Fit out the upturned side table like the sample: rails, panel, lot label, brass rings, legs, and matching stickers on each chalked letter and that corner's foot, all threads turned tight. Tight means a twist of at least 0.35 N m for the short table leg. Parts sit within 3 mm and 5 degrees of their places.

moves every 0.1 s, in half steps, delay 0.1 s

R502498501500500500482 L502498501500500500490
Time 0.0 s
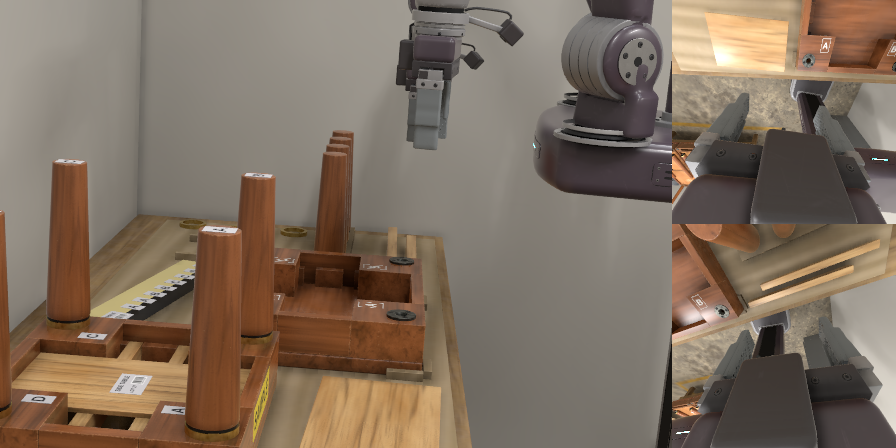C513 R540572737500600500520500598094e577457727 L533553599501600500520500598094e579448618

R502518522500516500500 L503510526501508498500
R500548556499540498476 L501528566501518498491
R499570581499556498500 L501540597503526495500
R497576590501560498482 L502542607503530495490
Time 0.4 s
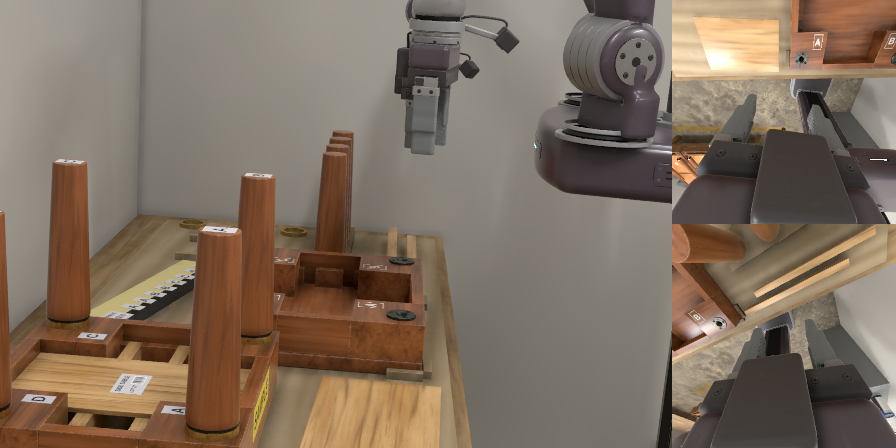C513 R540578744501600500537500593059e573460731 L533557607502600500528499596075e577449619

R499576589501562498500 L504542609503530495500
R500574587502562499495 L503542605503528495490
R502574586502562499500 L504542602503528497500
R504574586502562499500 L506542602505528497490
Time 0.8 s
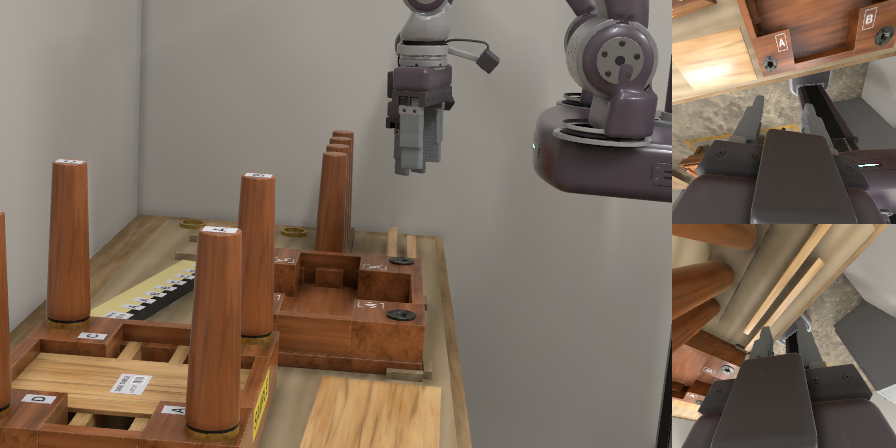C513 R539594762502600499573499568036e564472746 L533566629507600500547497588055e569451625

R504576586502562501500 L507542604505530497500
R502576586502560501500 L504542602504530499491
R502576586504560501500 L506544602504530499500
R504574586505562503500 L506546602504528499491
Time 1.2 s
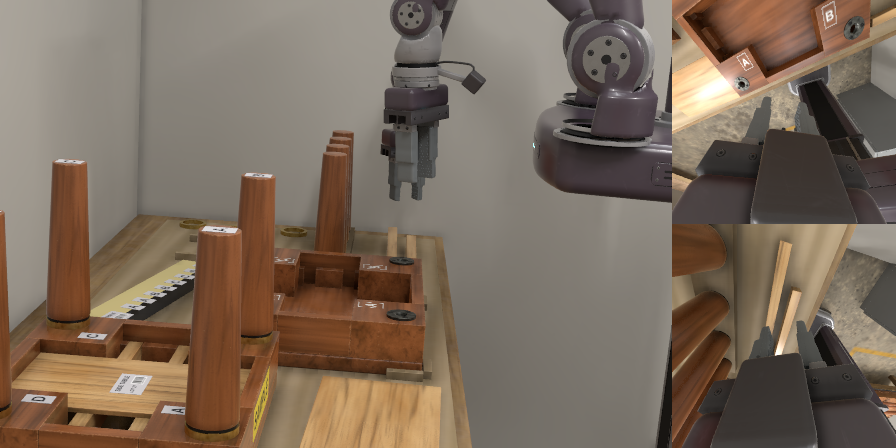C513 R539610780502600498595499531036e561488761 L534576651509600499565495576036e561456636

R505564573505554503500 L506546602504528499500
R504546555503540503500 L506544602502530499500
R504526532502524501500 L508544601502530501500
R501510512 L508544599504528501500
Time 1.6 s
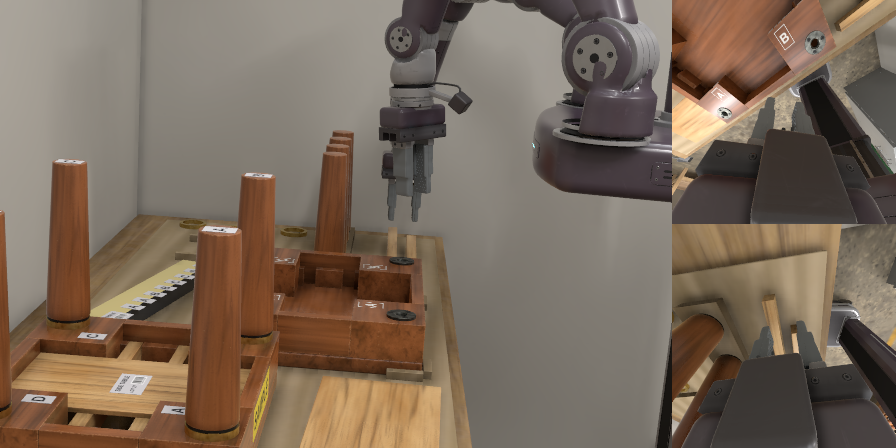C513 R540622794500600499600500497036e562502771 L535585672509600497579495561027e555465652

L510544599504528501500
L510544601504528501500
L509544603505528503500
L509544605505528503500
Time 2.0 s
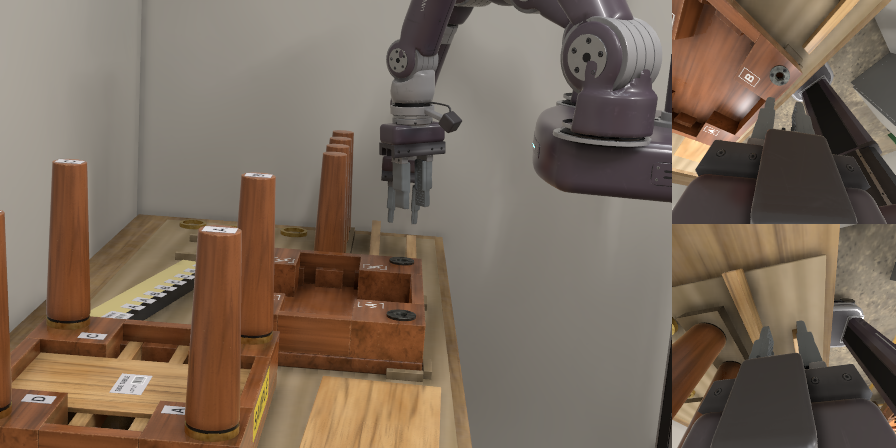C513 R540623795500600500600500495036e562504772 L537595693508600497590494544027e554475668

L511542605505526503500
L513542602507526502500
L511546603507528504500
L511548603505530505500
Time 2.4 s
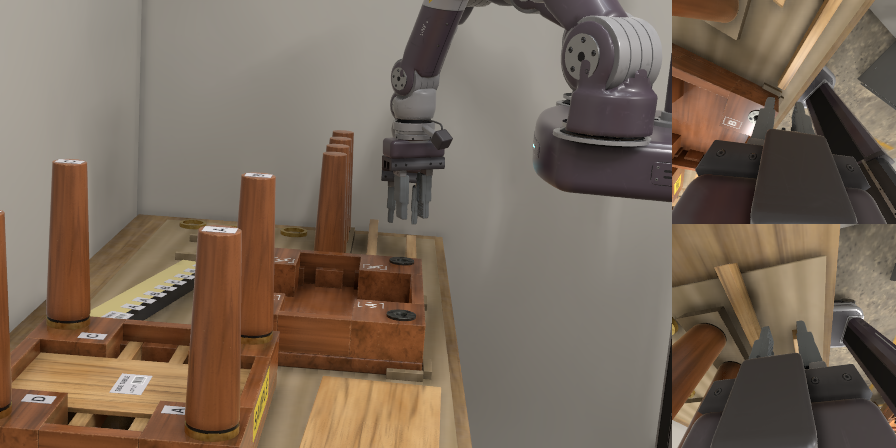C513 R540623795500600500600500495036e562504772 L539604715506600497596495526027e556487681

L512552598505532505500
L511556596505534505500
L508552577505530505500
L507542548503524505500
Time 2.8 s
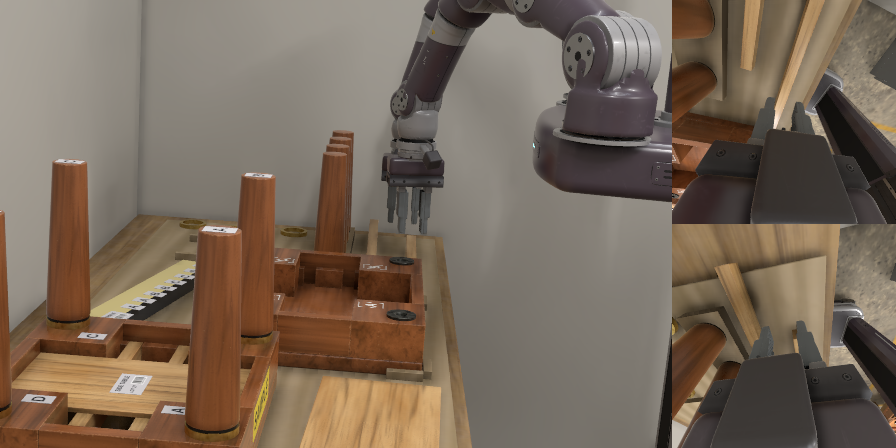C513 R540623795500600500600500495036e562504772 L541615735502600498600498503027e560504692

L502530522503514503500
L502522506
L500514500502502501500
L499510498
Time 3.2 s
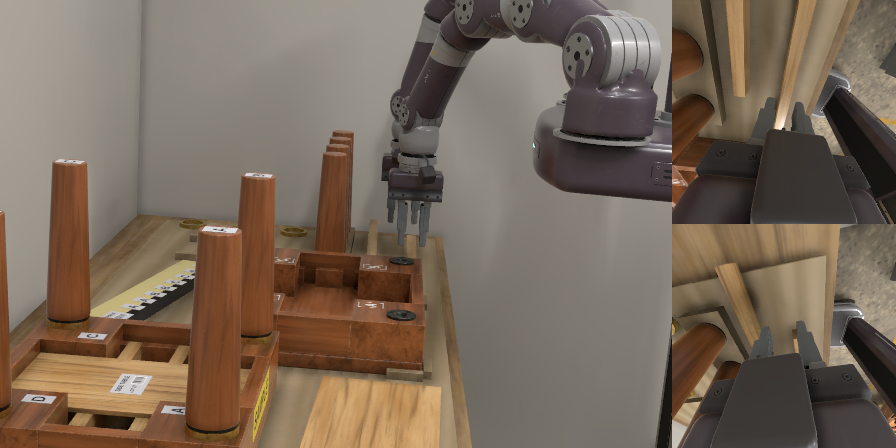C513 R540623795500600500600500495036e562504772 L542622740501600499600499495027e561514696

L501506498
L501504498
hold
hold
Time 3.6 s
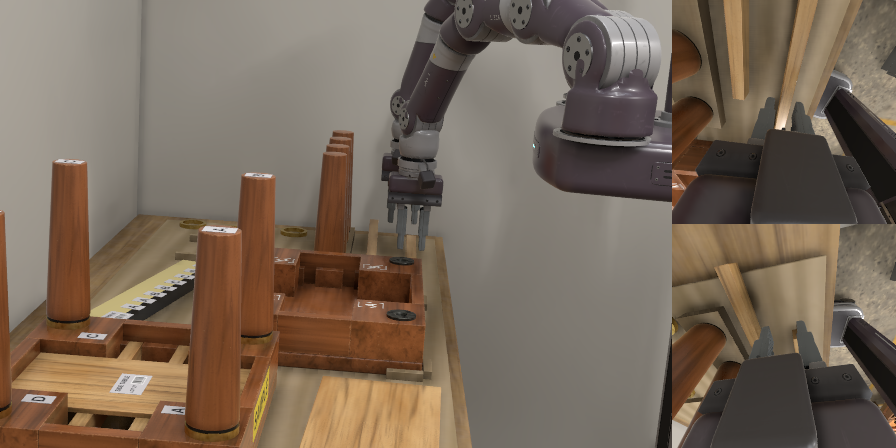C513 R540623795500600500600500495036e562504772 L541623740500600499600500494027e561515696

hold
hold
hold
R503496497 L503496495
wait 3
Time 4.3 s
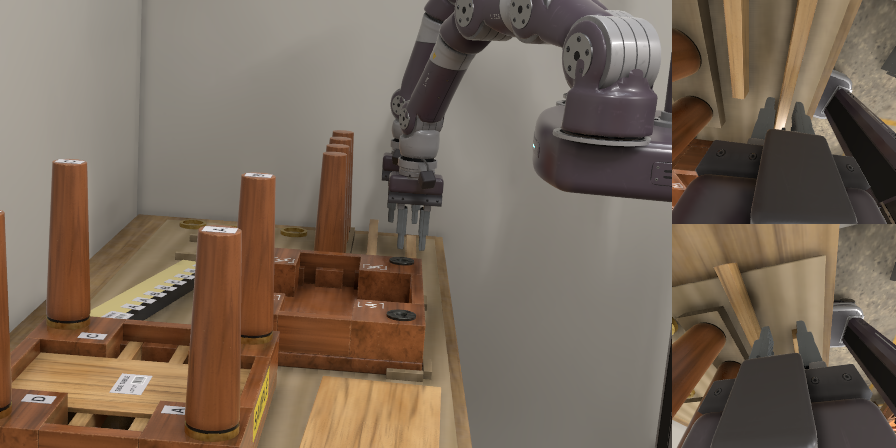C513 R540623795500600500600500495036e562504772 L542623740500600500600500494027e561515696

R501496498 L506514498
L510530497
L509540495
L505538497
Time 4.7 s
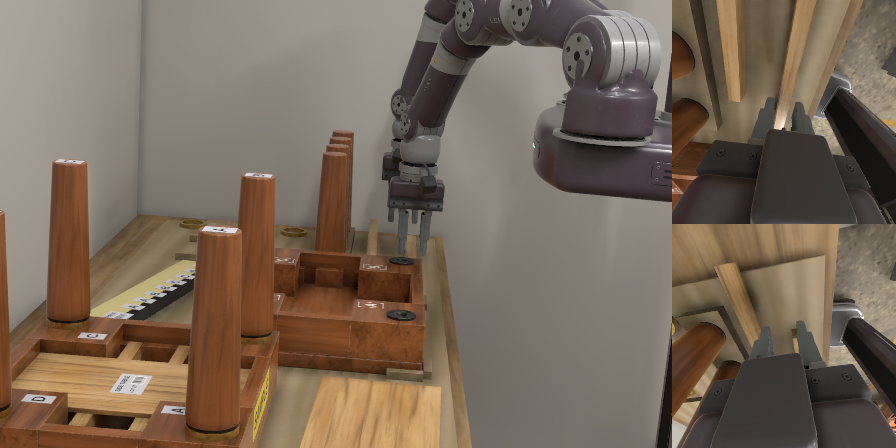C513 R540623795500600500600500495036e562504772 L542626740500600499600500494027e561518696

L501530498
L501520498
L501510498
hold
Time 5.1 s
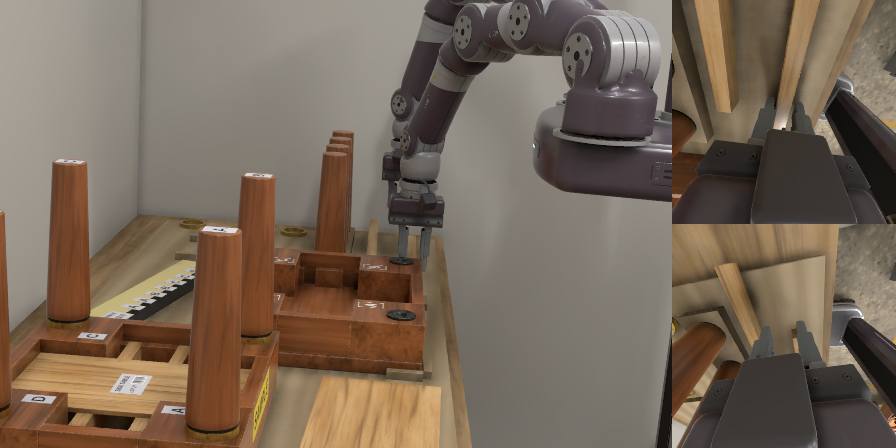C513 R540623795500600500600500495036e562504772 L543633739500600499600500494027e561524697

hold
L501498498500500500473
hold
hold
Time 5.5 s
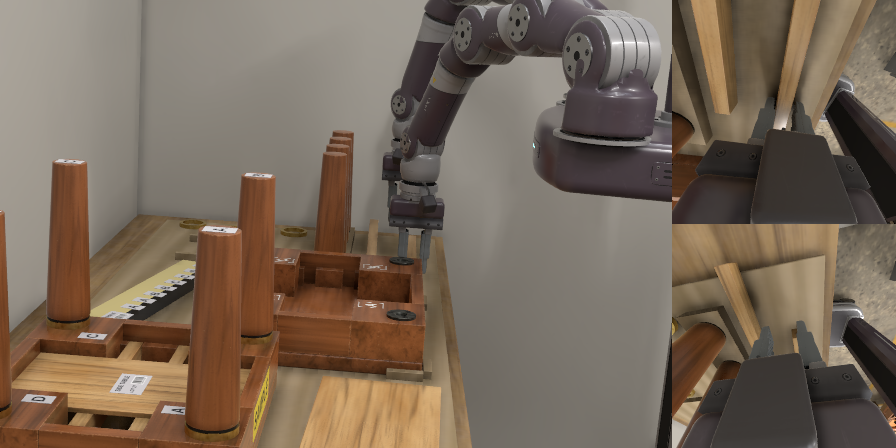C513 R540623795500600500600500495036e562504772 L543634739500600499600500494019e561524697

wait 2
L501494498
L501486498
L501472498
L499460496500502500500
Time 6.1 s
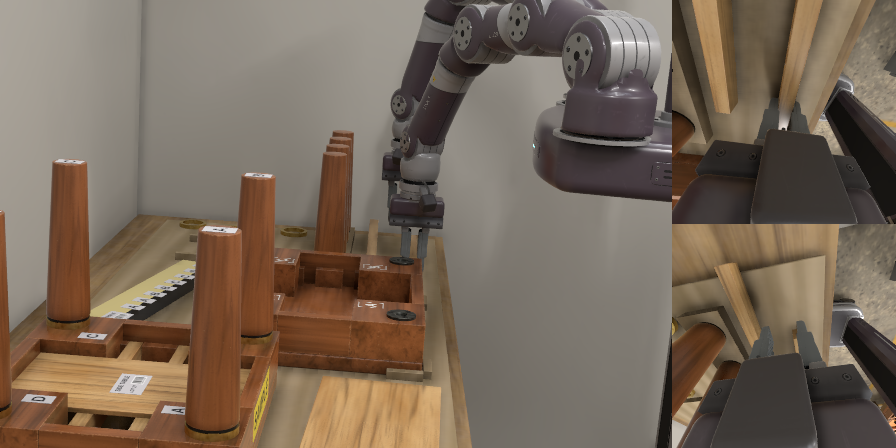C513 R540623795500600500600500495036e562504772 L543633739500600499600500494017e561523697

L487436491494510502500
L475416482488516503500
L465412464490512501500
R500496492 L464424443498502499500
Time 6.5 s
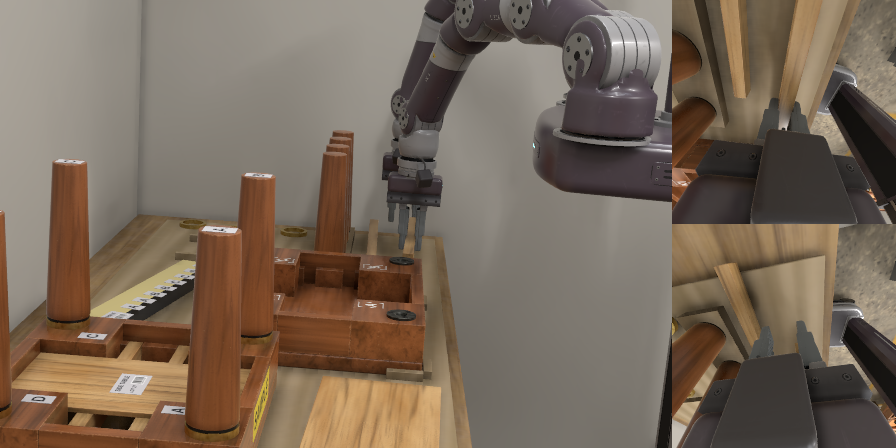C513 R540623795500600500600500495036e562504772 L540621738499600496599500488017e561513695

R494492460 L463442425505496497500
R487486429 L462462411507494496500
R485484411 L460480403507496496500
R484486409499500498500 L459490401505498497500
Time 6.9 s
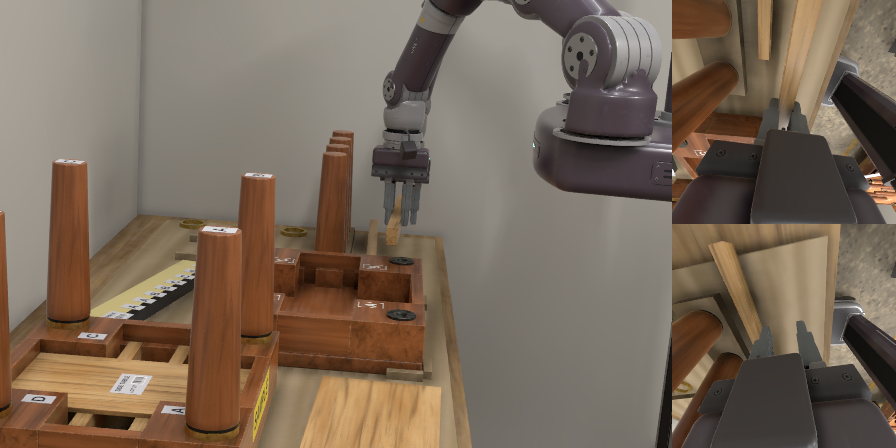C513 R539622788500600500600500495036e560501768 L532609724501600498599499489017e555498687

R484490409 L458496404
R485492413498500501500 L458500404500502500500
R490496430 L458502404498504501500
R493500450501500502500 L456500404498506501500
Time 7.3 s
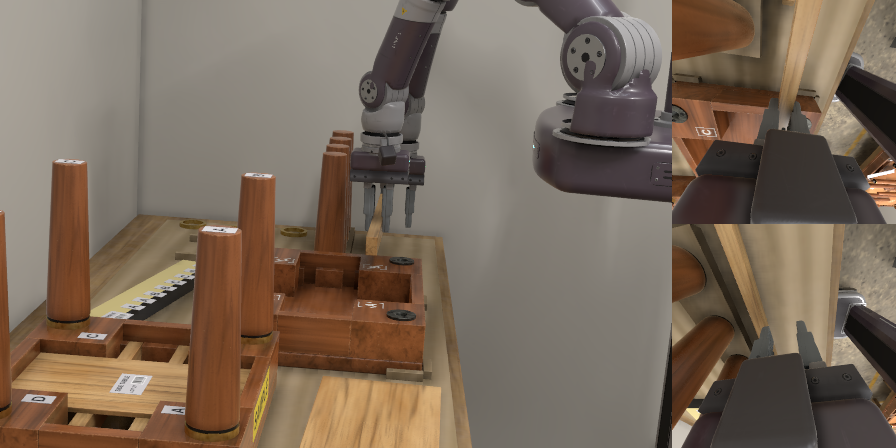C513 R535620770501600500600499495036e554497757 L523608705503600501599497489017e546492676

R497506474 L456500404496506501500
R501510487 L456500404496506501500
R501510498 L455498402496504501500
R502508499 L454496405496502501500
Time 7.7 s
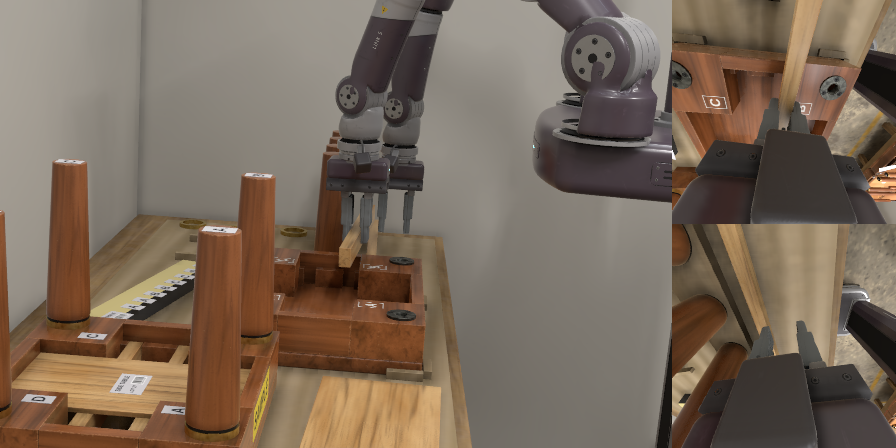C513 R534621763500600500600500495036e551497753 L513609685503600499599497485017e539490665

R502504499 L452496405498498501500
R501502498 L450496406501494502500
L449504408505488503500
L452514413507486504500
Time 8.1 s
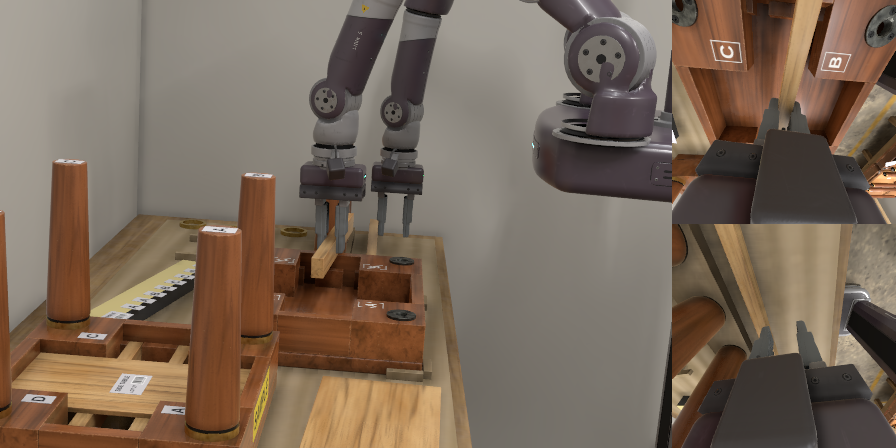C513 R534623763500600500600500495036e551499753 L503608666503600499599497486017e532489652

Re502502499 L461520432505488503500e466518451
R502498499 L473516453503492503500
L486508477
hold
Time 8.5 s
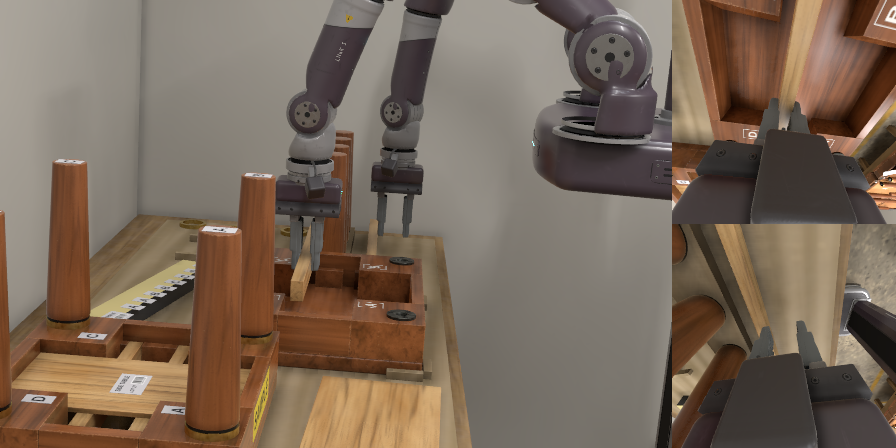C513 R533623763500600500600500495036e551499753 L495612651502600503600499494017e525492641

L501498498
hold
R501500498 L505494495
R496516499 L523474471
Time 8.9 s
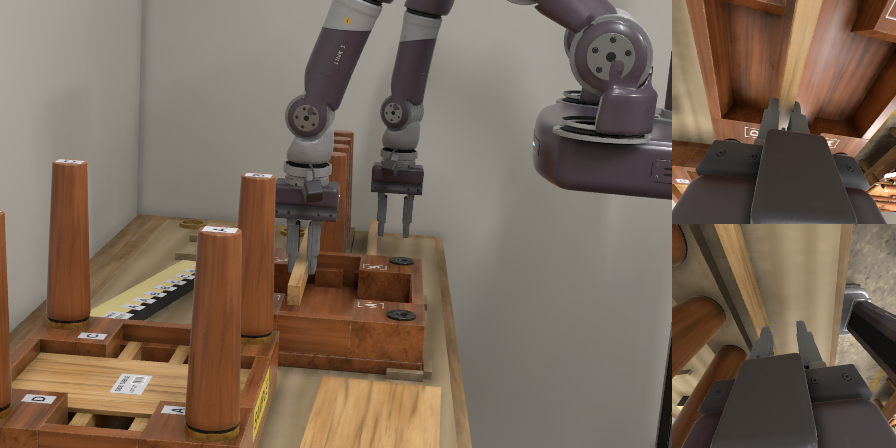C513 R534623763500600500600500495036e551499753 L494612650501600503600499494017e525493641

R489532499 L545454444499500498500
R493538498 L556442429
R499538498 L559440426
R504534499 L560440428501500498500
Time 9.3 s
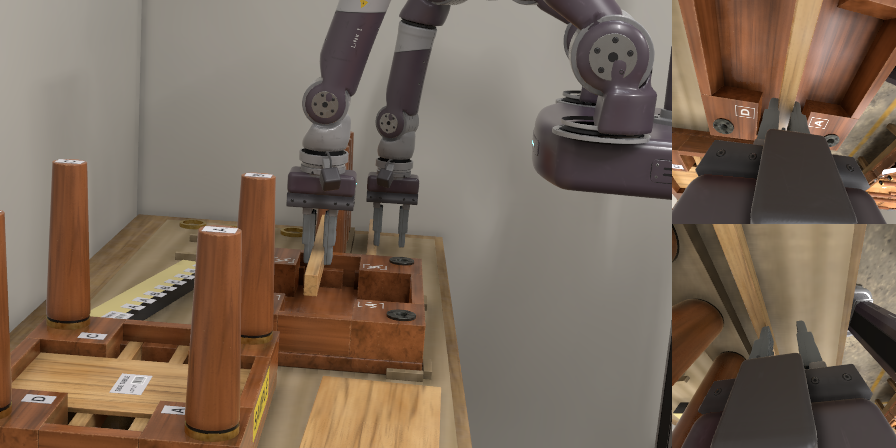C513 R532628763500600500600500495034e549504753 L501605641501600503600499494017e530483634

R504542499 L559444433
R504542499 L553444436
R493504506499500498500 L486508516499500498500
R493504506499500498500
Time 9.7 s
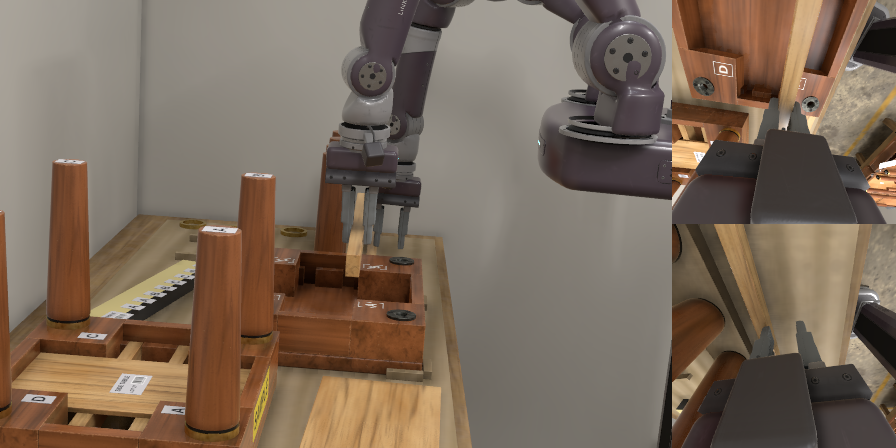C513 R532628763496600501600504495035e550505754 L514592626501600505600499494017e539471624

hold
L498494501
L505494497501500502500
hold
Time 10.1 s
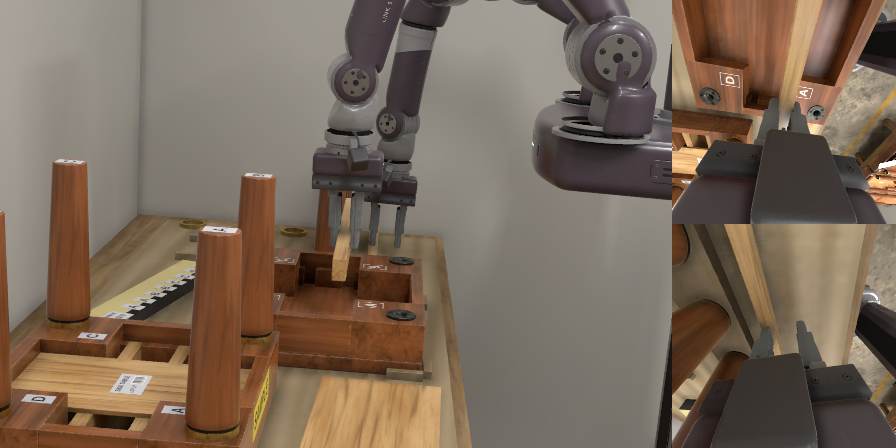C513 R530628764496600501600504495035e550504754 L509597631502600505600498494017e536475627

R506500498
R506494498
R506486498
R503476503500500500503 L504498499
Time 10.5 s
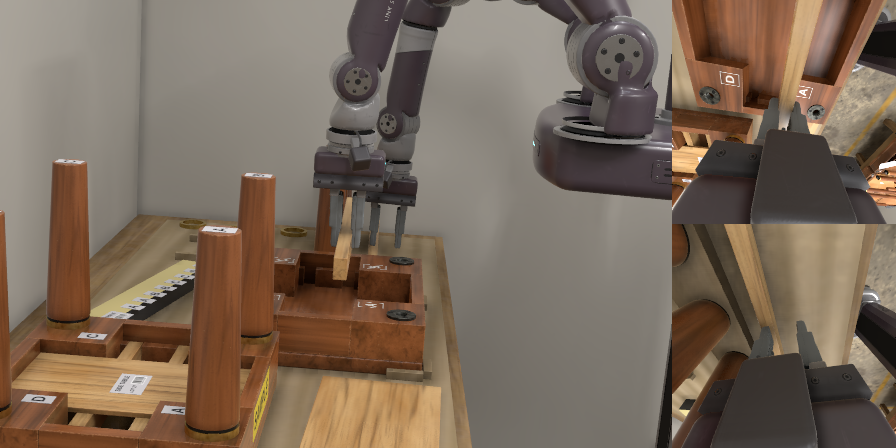C513 R530628764497600501600503495036e550504754 L509596631502600504600499494017e536475627

R495470535500500506500
R487468568499500513500
R486476570500500515500
R489486553501500512500
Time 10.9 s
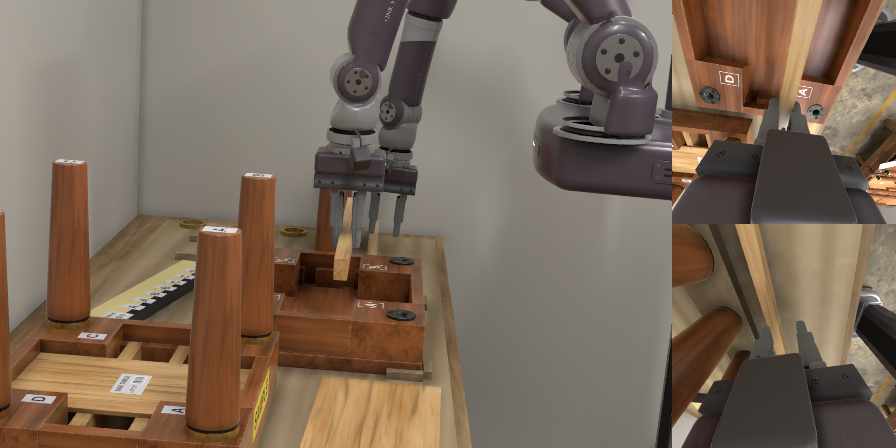C513 R529623771492600500600508495036e554500757 L509596631501600505600499494017e536475627

R493498529
R498508509501500502500
R499512498501500502500
R501510498
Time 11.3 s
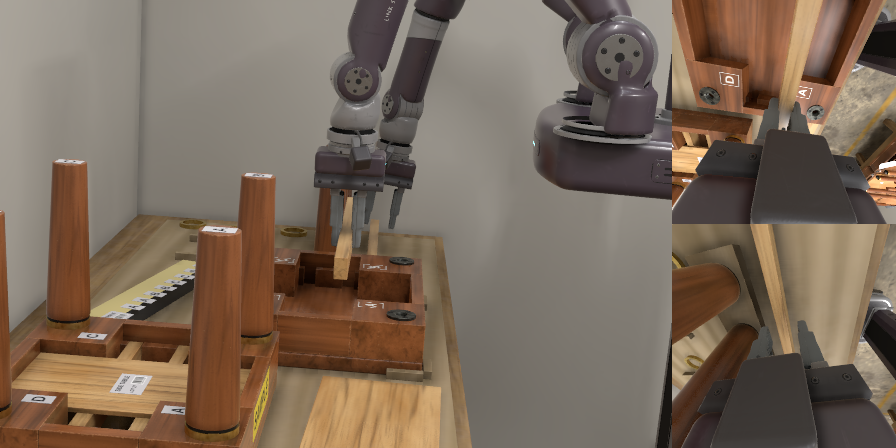C513 R527622778487599500599513495039e557502761 L509596631501600504600499494017e536475627

R500504500
R502502499
hold
hold
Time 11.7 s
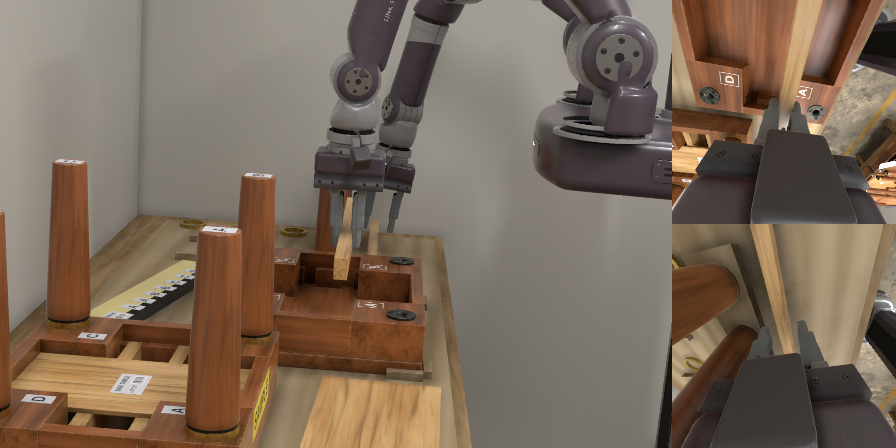C513 R527624778486599501599514495039e557503761 L509596631501600504600499494017e536475627

hold
hold
hold
R504500499
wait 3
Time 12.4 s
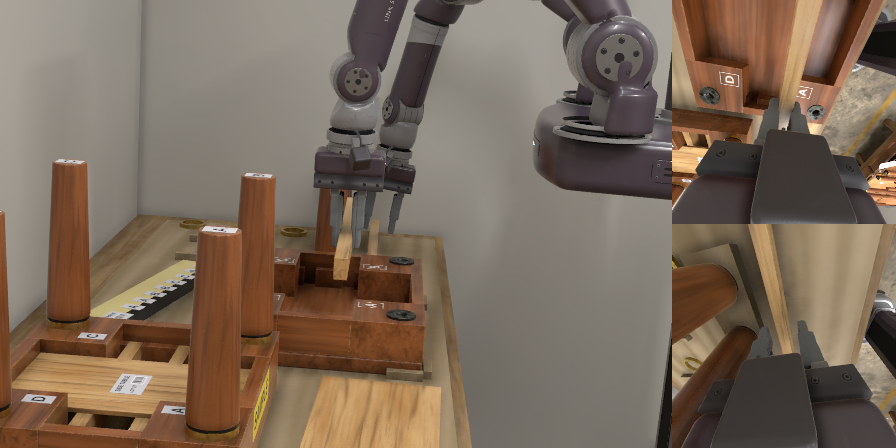C513 R527624778487599501599513495039e557503761 L509596631502600504600499494017e536475627

R499510498 L522480475
R495522497 L543460451
R495532497 L554450438
R498534499 L556450438
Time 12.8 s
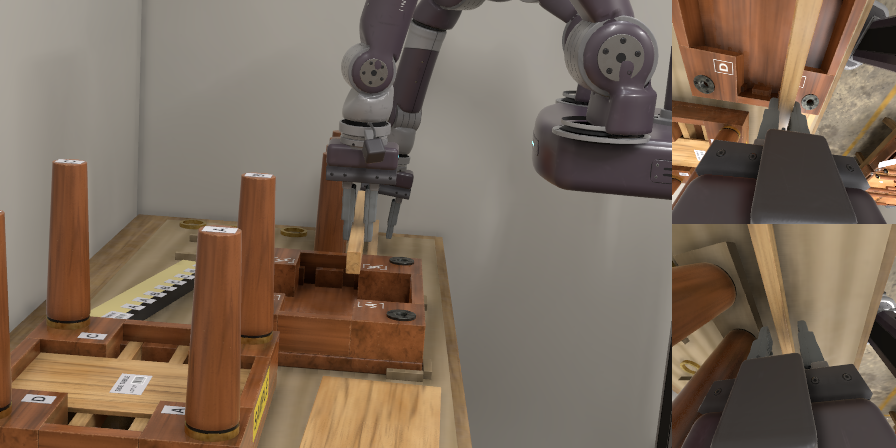C513 R526627778487599501599513495039e556506761 L514591625501600505600499494017e540471624

R498530499 L556452439
R498520499 L554452440
R500510500 L554452440498500501500
R502504499501500502461 L553454442
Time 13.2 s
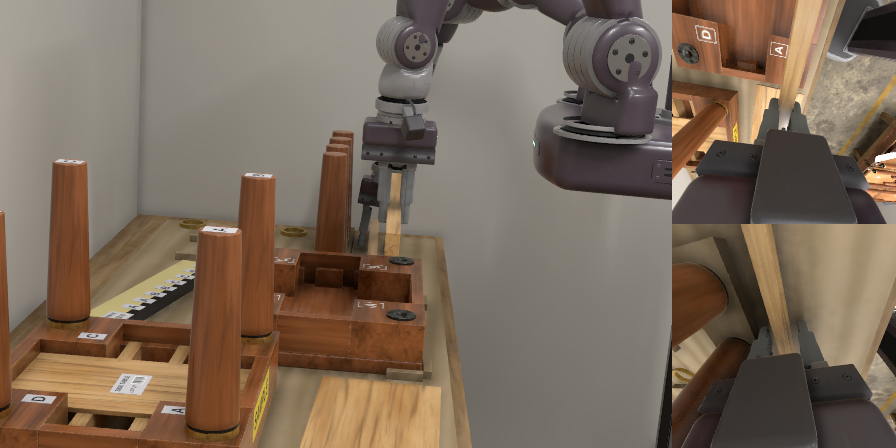C513 R525633778487599500599513495039e555512761 L525582613501600505600500494017e552462616

L543462453
L531474467498500501500
L516486483
L507494494
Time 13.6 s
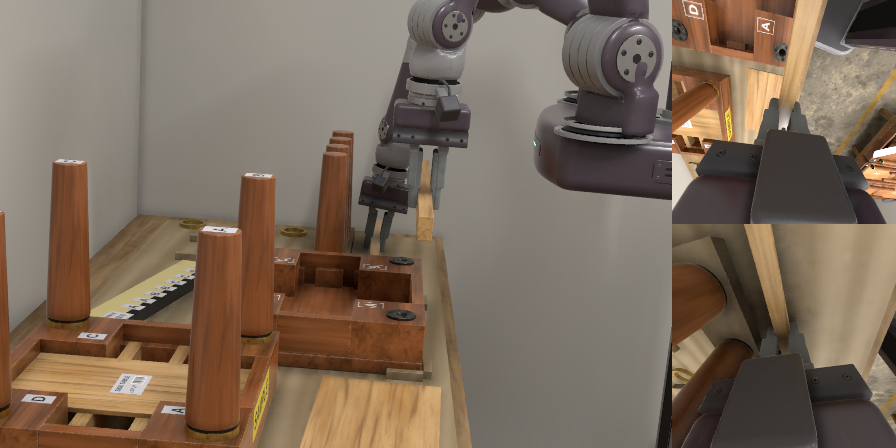C513 R525634778486599501599514495017e555513761 L533575604500600504600501494017e563456613

R500492500
R500484500
R502472499
R507462494500496500500
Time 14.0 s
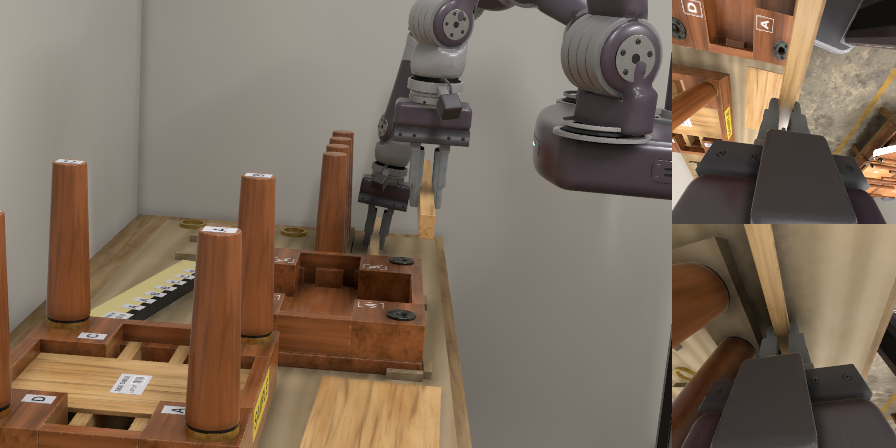C513 R525632778486599501599514495017e555512761 L533575604500600504600500494017e563456613

R527450470503472495500
R547442444504448491500
R558446422504438491500
R561454411501440489500
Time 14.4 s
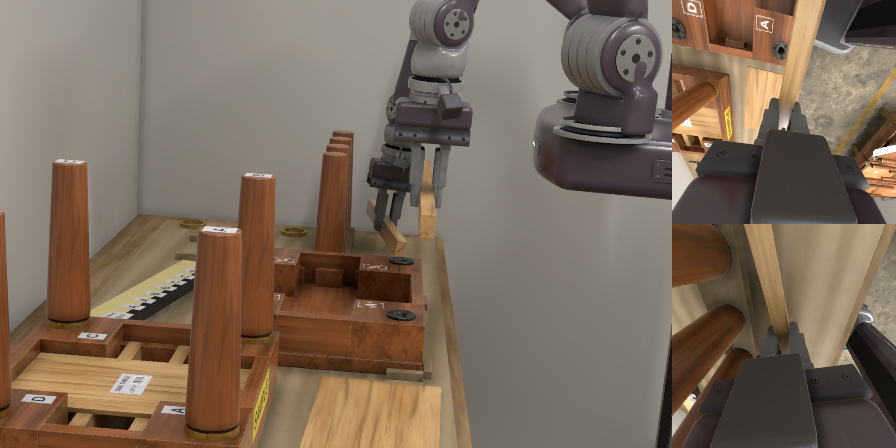C513 R531621771489599500598510519017e557501758 L533575604500600504600500494017e564455613

R560462407499442490500
R556468406497444490500
R553472403498444492500
R548476400498444494500 L502498499
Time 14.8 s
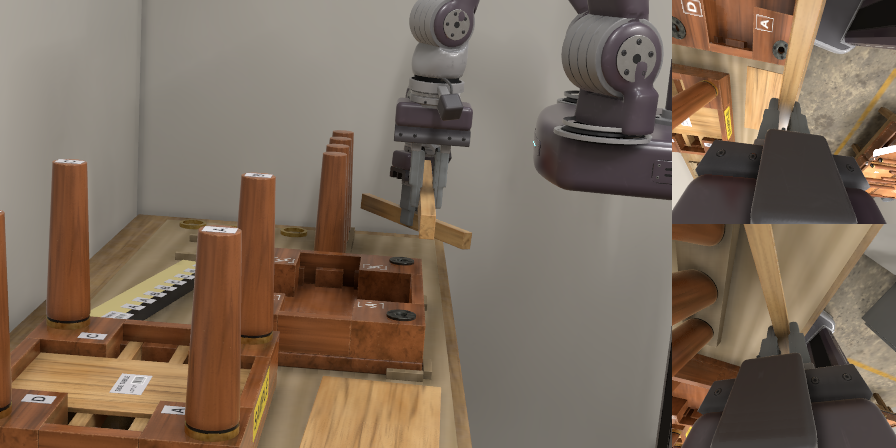C513 R543614752496600498582504557017e560490747 L533575604500600504600500494017e563456613

R544478395497444495500
R540480394496444493500
R532480394497444495500
R523482392495442495500
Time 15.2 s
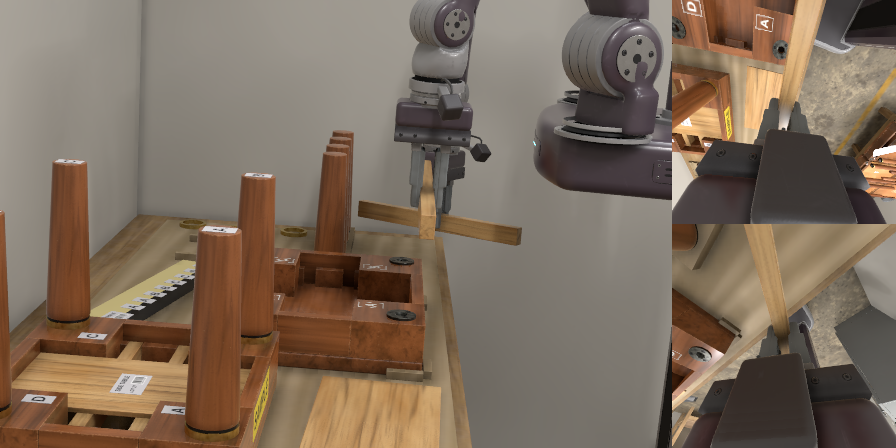C513 R551610730501600497553502585017e562485731 L533575604500600504600500494017e563456613

R512482391495438497500
R504484391495436497500
R492484392493436498500
R480484394494434500500
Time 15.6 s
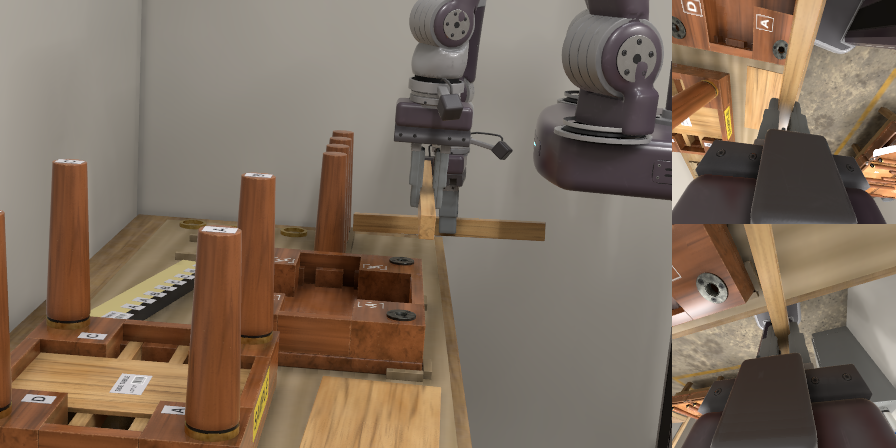C513 R553607708505600497512503599017e564482714 L533575604500600504600500494017e563456613

R464484396494432502500
R453488401494432502500
R440490406494434502500
R431490413495434503500
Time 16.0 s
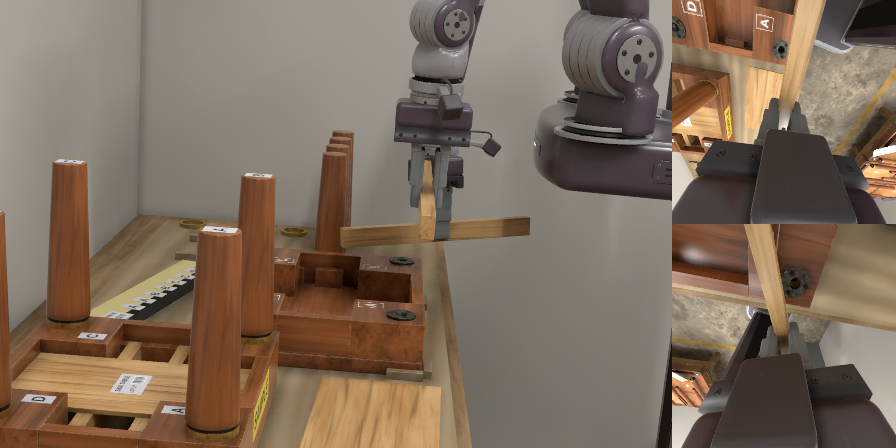C513 R545605687507600497464505593017e564482699 L533575603500600504600500494017e563456613

R425492419497434505500
R420494424498432507500
R415498429500430506500
R412502434500428506500
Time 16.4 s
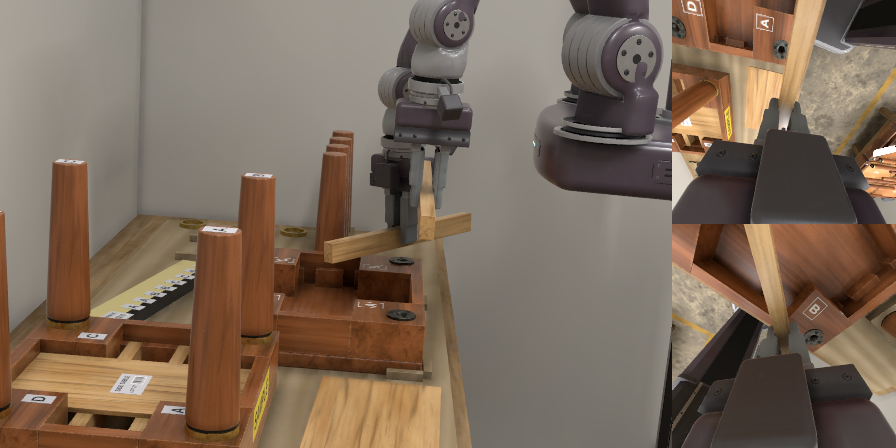C513 R529603670505600499425505566017e560487690 L533575603500600504600500494017e563456613

R416510442502426506500
R425516450502426508500
R447518462502440506500
R469516477501458504500
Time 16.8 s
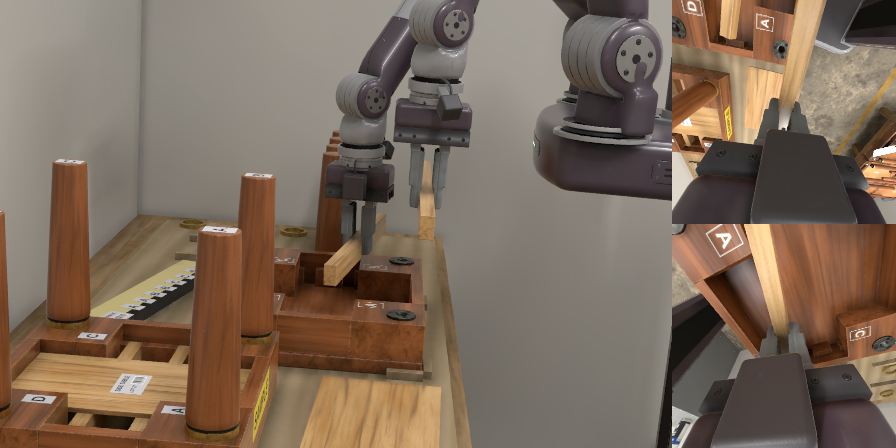C513 R513606658502600503402501520017e554498683 L533575603500600504600500494017e564455613

R487516491501476502500
R498516499
R502514501
R502510501
